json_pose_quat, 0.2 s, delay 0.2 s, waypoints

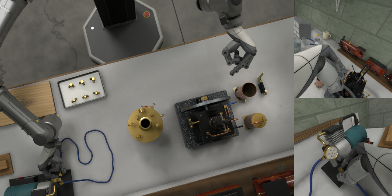R 787 -416 50, 71 27 -64, 36 -93 0, 9, tips 16 33 134, 16 69 135, 7 47 80, -11 44 71. L 591 308 375, 66 -45 -60, -57 -82 0, 0, tips 23 -48 86, 19 -52 134, 7 -47 80, -11 -43 72. Camera 715 -21 1322, -11 3 -99, 25 97 0
{"right": {"position": [0.787, -0.416, 0.050], "rotation": [0.077, -0.892, -0.165, -0.414], "gripper": 0.009, "thumb": [0.016, 0.033, 0.134], "index": [0.016, 0.069, 0.135], "middle": [0.007, 0.047, 0.080], "ring": [-0.011, 0.044, 0.071]}, "left": {"position": [0.591, 0.308, 0.375], "rotation": [0.133, 0.855, -0.266, 0.425], "gripper": 0.000, "thumb": [0.023, -0.048, 0.086], "index": [0.019, -0.052, 0.134], "middle": [0.007, -0.047, 0.080], "ring": [-0.011, -0.043, 0.072]}}

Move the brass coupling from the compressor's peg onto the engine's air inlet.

{"right": {"position": [0.787, -0.416, 0.051], "rotation": [0.078, -0.891, -0.168, -0.415], "gripper": 0.001, "thumb": [0.017, 0.038, 0.134], "index": [0.018, 0.062, 0.135], "middle": [0.007, 0.047, 0.081], "ring": [-0.011, 0.043, 0.071]}, "left": {"position": [0.592, 0.307, 0.375], "thumb": [0.023, -0.049, 0.087], "index": [0.018, -0.052, 0.134]}}
